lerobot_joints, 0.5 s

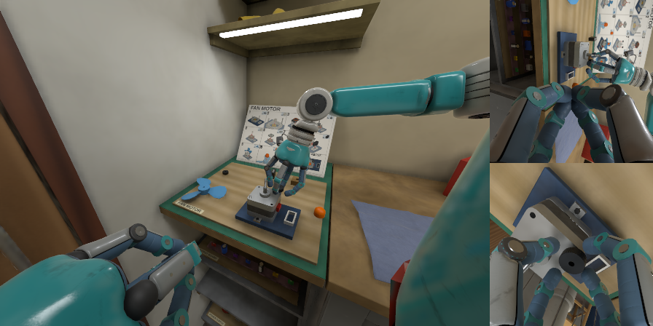R joints 5 75 -20 119 79 -70 -162, 345 -385 993, 14 27 -95, -96 -22 -20, 34, tips 0 -24 123, 24 0 123, 0 24 123, -23 0 123. L joints 20 13 -66 133 0 -69 -114, 265 -92 1077, 46 -76 -46, 74 4 67, 3, tips 0 8 122, 7 0 122, 0 -8 123, -7 0 122. Torso joints 601. Base. Head -44 24. Camera 142 -64 1229, 66 -63 -41, -69 -72 0
{"right_j1.pos": 5.0, "right_j2.pos": 75.4, "right_j3.pos": -19.5, "right_j4.pos": 119.0, "right_j5.pos": 78.9, "right_j6.pos": -69.5, "right_j7.pos": -161.5, "right_grip.pos": 27, "right_thumb_x.pos": 0.0, "right_thumb_y.pos": -24.1, "right_thumb_z.pos": 122.9, "right_index_x.pos": 23.7, "right_index_y.pos": 0.0, "right_index_z.pos": 123.0, "right_middle_x.pos": 0.0, "right_middle_y.pos": 23.7, "right_middle_z.pos": 123.2, "right_ring_x.pos": -23.2, "right_ring_y.pos": 0.0, "right_ring_z.pos": 123.1, "left_j1.pos": 19.5, "left_j2.pos": 12.6, "left_j3.pos": -65.9, "left_j4.pos": 133.5, "left_j5.pos": 0.3, "left_j6.pos": -68.8, "left_j7.pos": -114.0, "left_grip.pos": 2, "left_thumb_x.pos": 0.0, "left_thumb_y.pos": 8.4, "left_thumb_z.pos": 122.0, "left_index_x.pos": 7.3, "left_index_y.pos": 0.0, "left_index_z.pos": 122.1, "left_middle_x.pos": 0.0, "left_middle_y.pos": -7.5, "left_middle_z.pos": 122.6, "left_ring_x.pos": -7.2, "left_ring_y.pos": 0.0, "left_ring_z.pos": 122.1, "t1.pos": 600.5, "forward.pos": 0.0, "left.pos": 0.0, "turn_left.pos": 0.0, "pan.pos": -43.8, "tilt.pos": 24.2}

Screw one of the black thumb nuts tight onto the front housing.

{"right_j1.pos": 5.1, "right_j2.pos": 74.5, "right_j3.pos": -18.8, "right_j4.pos": 119.4, "right_j5.pos": 77.5, "right_j6.pos": -71.2, "right_j7.pos": -156.4, "right_grip.pos": 20, "right_thumb_x.pos": 0.0, "right_thumb_y.pos": -19.1, "right_thumb_z.pos": 122.9, "right_index_x.pos": 18.7, "right_index_y.pos": 0.0, "right_index_z.pos": 123.0, "right_middle_x.pos": 0.0, "right_middle_y.pos": 18.7, "right_middle_z.pos": 123.2, "right_ring_x.pos": -18.2, "right_ring_y.pos": 0.0, "right_ring_z.pos": 123.1, "left_j1.pos": 19.5, "left_j2.pos": 12.6, "left_j3.pos": -65.8, "left_j4.pos": 133.5, "left_j5.pos": 0.3, "left_j6.pos": -68.9, "left_j7.pos": -114.0, "left_grip.pos": 0, "left_thumb_x.pos": 0.0, "left_thumb_y.pos": 6.4, "left_thumb_z.pos": 120.9, "left_index_x.pos": 3.8, "left_index_y.pos": 0.0, "left_index_z.pos": 120.2, "left_middle_x.pos": 0.0, "left_middle_y.pos": -3.3, "left_middle_z.pos": 120.4, "left_ring_x.pos": -3.8, "left_ring_y.pos": 0.0, "left_ring_z.pos": 120.2, "t1.pos": 600.4, "forward.pos": 0.0, "left.pos": 0.0, "turn_left.pos": 0.0, "pan.pos": -43.7, "tilt.pos": 24.1}
